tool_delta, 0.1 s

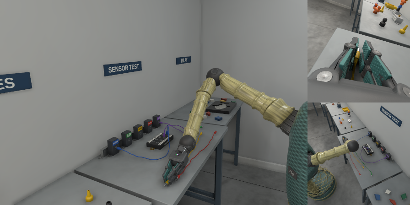R 45 558 864, -50 35 -79, -84 0 54, 13. Base. Camera 590, -1 23 97, 100 4 0

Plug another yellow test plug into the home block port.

R533506481500497500487
